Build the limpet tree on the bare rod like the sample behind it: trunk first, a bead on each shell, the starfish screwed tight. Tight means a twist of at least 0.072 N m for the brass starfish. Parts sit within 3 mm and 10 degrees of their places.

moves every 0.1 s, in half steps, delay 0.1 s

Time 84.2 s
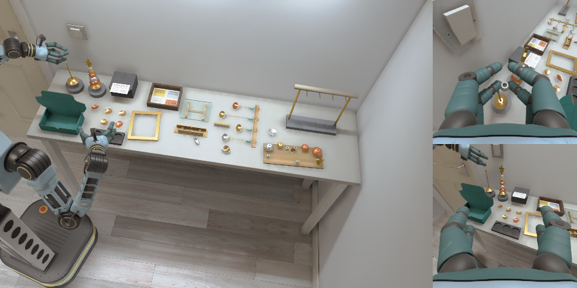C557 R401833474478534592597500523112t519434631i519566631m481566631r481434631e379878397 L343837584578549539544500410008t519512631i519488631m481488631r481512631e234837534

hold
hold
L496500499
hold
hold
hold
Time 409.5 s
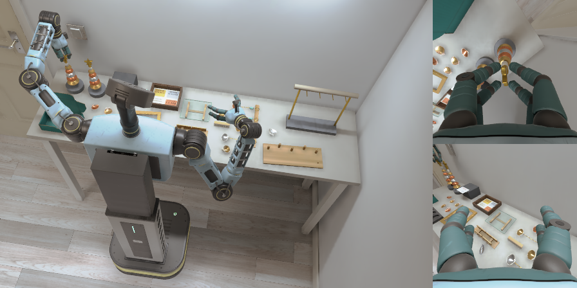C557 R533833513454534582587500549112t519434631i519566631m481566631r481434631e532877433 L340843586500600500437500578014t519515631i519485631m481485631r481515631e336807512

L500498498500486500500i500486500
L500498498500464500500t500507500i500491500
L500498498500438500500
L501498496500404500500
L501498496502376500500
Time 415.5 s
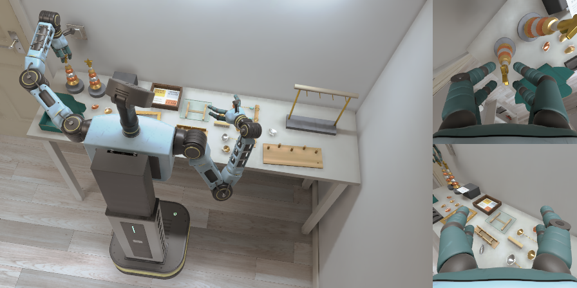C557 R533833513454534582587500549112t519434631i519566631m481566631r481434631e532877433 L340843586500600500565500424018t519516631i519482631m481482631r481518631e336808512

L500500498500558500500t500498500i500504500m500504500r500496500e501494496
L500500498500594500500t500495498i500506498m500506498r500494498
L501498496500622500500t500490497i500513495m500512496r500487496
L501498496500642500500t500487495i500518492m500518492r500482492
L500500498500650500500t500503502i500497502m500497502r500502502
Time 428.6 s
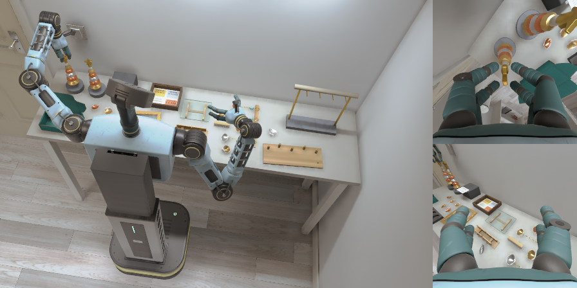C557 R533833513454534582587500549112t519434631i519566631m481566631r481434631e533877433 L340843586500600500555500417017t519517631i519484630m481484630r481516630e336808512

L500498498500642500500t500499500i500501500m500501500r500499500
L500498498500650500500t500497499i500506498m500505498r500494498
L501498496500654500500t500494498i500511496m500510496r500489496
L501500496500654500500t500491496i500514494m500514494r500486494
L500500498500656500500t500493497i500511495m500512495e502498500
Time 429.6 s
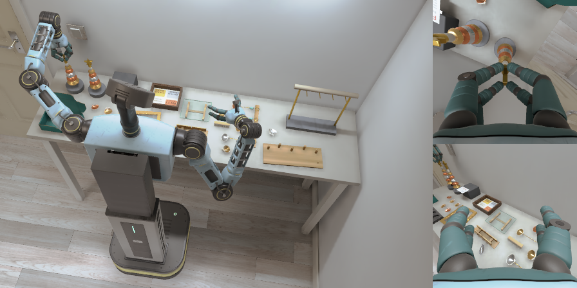C557 R533833513454534582587500549112t519434631i519566631m481566631r481434631e533877433 L340843586500600500401500489004t519511629i519490629m481490629r481510629e336808512

L500500498500654502500i500505498r500495498
L498500498500646502500m500506498r500494498
L498500498500602500500t500496499i500507497m500507497r500492497
L498500498500550500500t500497499i500505498m500506498r500494498
L498498498500492500500t500499499i500502499m500502499r500498499
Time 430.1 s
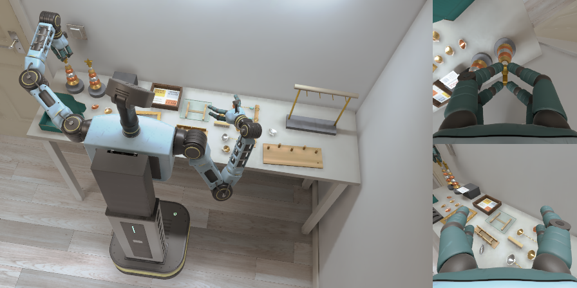C557 R533833513454534582587500549112t519434631i519566631m481566631r481434631e532877433 L340843586500600500430500572004t519511629i519490629m481490629r481510629e336808512

L498498498500448500500t500501500i500499500m500499500r500501500
L500498498500408500500t500504500i500497500m500497500r500504500
L500498498500378500500t500505500i500495500m500495500r500506500e502496498
L500498498500360500500t500513501i500487501m500486501r500513501
L500498498500350500500t500511502i500487502m500484502r500512502
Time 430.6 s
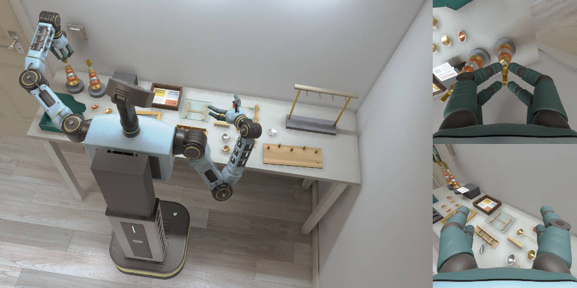C557 R533833513454534582587500549112t519434631i519566631m481566631r481434631e532877433 L340843586500600500406500534013t519515629i519487629m481485629r481515629e336808512

L500498498500346500500t500508502m500485502
L500498498500344500500t500504501i500494501m500494501r500505501
L501498496500344500500m500500501e500496498
L501498496500344500500m500502500r500502500
L501498496502346500500m500502500
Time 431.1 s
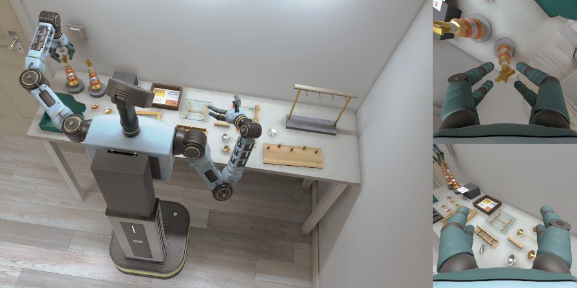C557 R533833513454534582587500549112t519434631i519566631m481566631r481434631e533877433 L340843586500600500423499437036t519526631i519474631m481472631r481525631e336807512

L500498498502346500500
L500500498500346500500
L500500498500344500500e502498500
L500500498500344500500
L500498498502352500500
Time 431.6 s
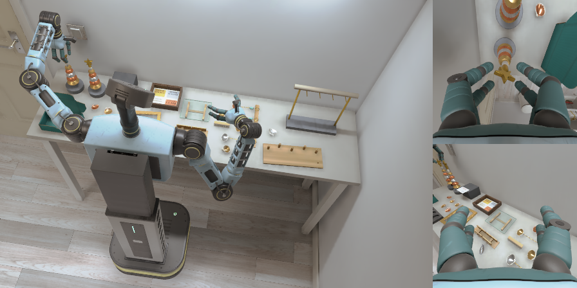C557 R533833513454534582587500549112t519434631i519566631m481566631r481434631e533877433 L340843586500600500516500401036t519526631i519474631m481473631r481526631e336808512

L501498496502390500500
hold
L500498498500472500500
L500498498
hold
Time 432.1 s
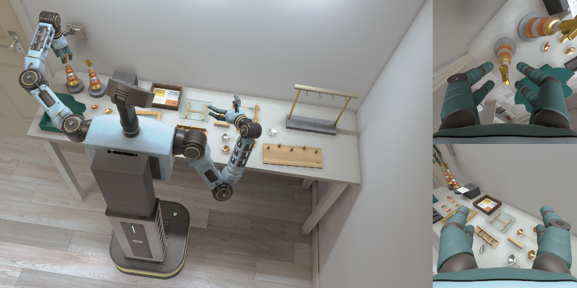C557 R533833513454534582587500549112t519434631i519566631m481566631r481434631e533877433 L340843586500600500567500426036t519526631i519474631m481473631r481526631e336808512

hold
hold
L501500496t500488500i500511500m500512500r500488500
L499502496t500495500i500504500m500505500r500495500
Lt500495500i500505500m500506500r500495500
Lt500495500i500505500m500506500r500495500
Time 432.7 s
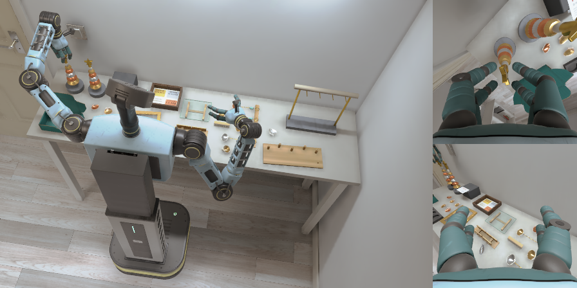C557 R533833513454534582587500549112t519434631i519566631m481566631r481434631e533877433 L340844586500600500568500427024t519520631i519480631m481479631r481520631e336808512

hold
Lt500495500i500505500m500506500r500495500
Lt500495500i500505500m500506500r500495500
Lt500495500i500499500m500506500r500500499
Lt500495500i500499500m500506500r500501500
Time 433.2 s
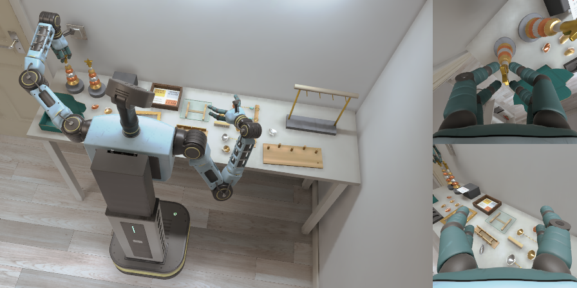C557 R533833513454534582587500549112t519434631i519566631m481566631r481434631e533877433 L340844586500600500568500427012t519513631i519485631m481487631r481515631e336808512

Lt500495500m500506500
Lt500495500m500506500
Lt500498499i500503499m500503499r500497499
Lt500493497i500513496m500511495r500488496
Lt500488493i500522491m500519489r500479491
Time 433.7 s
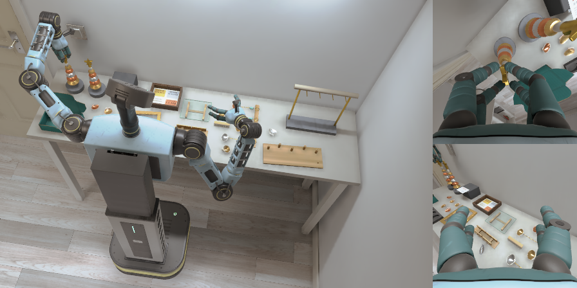C557 R533833513454534582587500549112t519434631i519566631m481566631r481434631e533877433 L340844586500600500568500426007t519507631i519484631m481494631r481516631e336808512

Lt500485491i500525487m500524485r500475487
Li500523488m500522486r500476488
L503498496i500523488
L503500496500506500500t500486493
L501502496500542500500
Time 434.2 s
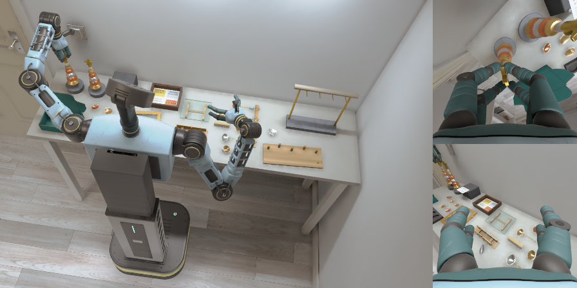C557 R533833513454534582587500549112t519434631i519566631m481566631r481434631e533877433 L340844586500600500567500426002t519505629i519487630m481496630r481513630e336808512

L500504498500582500500
L500504498500616500500e500498500
L500506498500632500500
L500504498500638500500
L500504498500634500500
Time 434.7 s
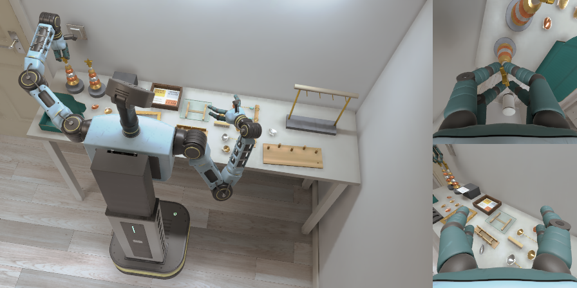C557 R533833513454534582587500549112t519434631i519566631m481566631r481434631e532877433 L340845586500600500505500400001t519504629i519487630m481497629r481512630e335808512

L500504498500598500500t499488494i500524487m500519488
L501502496498558502500
L501502496
hold
hold
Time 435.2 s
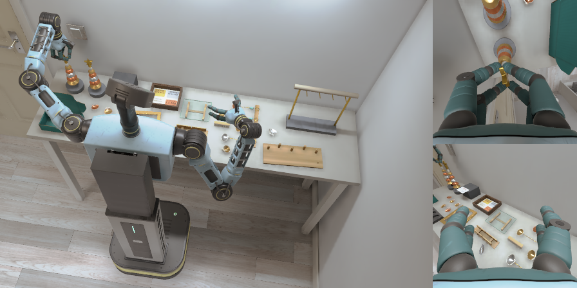C557 R533833513454534582587500549112t519434631i519566631m481566631r481434631e532877433 L340845586500600500463500407001t519504629i519487630m481497629r481512630e336808512

hold
L500502498500544500500t500489495m500518490r500477488
L500502498500586500500e500496498
L500502498500622500500
L501502496500630500500
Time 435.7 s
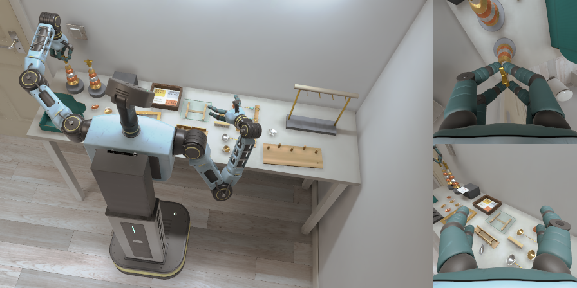C557 R533833513454534582587500549112t519434631i519566631m481566631r481434631e532877433 L340845586500600500440500420001t519504629i519487630m481497629r481512630e336808512

L501502496500600500500
L501502496500560500500
L498502498
Li500525487
hold
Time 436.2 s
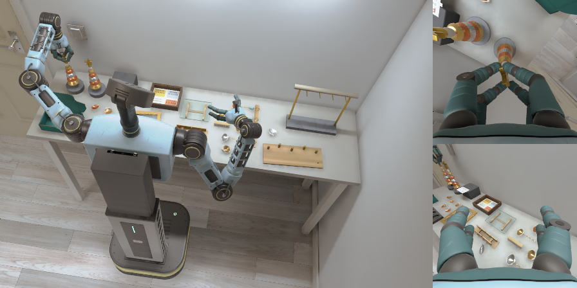C557 R533833513454534582587500549112t519434631i519566631m481566631r481434631e532877433 L340845586500600500408500461001t519504629i519487630m481497629r481512630e336808512

hold
L498502498500544500500
L498502498500588500500
L498502498500624500500t499490495i500526486r500477487
L498502498502630500500e498494498
